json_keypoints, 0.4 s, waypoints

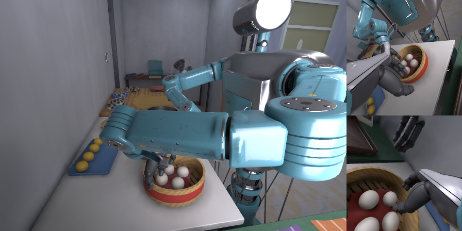R 439 73 875, 11 4 -99, 91 39 12, 54, tips 15 12 125, 22 82 126, 4 81 125. L 481 222 941, 0 0 -100, 50 87 0, 40, tips 15 -20 124, 21 -75 125, 4 -75 125. Base. Camera 510 601 1274, -18 -92 -36, -98 18 3
{"right": {"points": [425.3, 67.5, 994.5, 404.8, 58.2, 870.9, 472.5, 86.9, 879.7], "thumb": [15.3, 12.3, 124.8], "index": [21.6, 81.7, 125.9], "middle": [4.2, 81.2, 125.5]}, "left": {"points": [481.0, 221.8, 1061.4, 496.5, 247.8, 941.5, 466.4, 195.8, 941.4], "thumb": [14.8, -19.5, 124.4], "index": [21.1, -74.7, 125.0], "middle": [4.1, -74.7, 125.5]}, "base": [0.0, 0.0, 0.000]}

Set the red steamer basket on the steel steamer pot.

{"right": {"points": [379.0, 3.5, 1012.1, 357.7, -21.3, 890.8, 407.8, 33.8, 893.6], "thumb": [15.5, 11.4, 124.8], "index": [21.5, 82.3, 125.9], "middle": [4.2, 81.2, 125.4]}, "left": {"points": [464.3, 192.6, 1029.8, 479.8, 218.8, 909.8, 449.6, 166.5, 909.7], "thumb": [15.0, -19.3, 124.4], "index": [21.1, -74.8, 125.0]}, "base": [-0.1, 0.0, 0.000]}
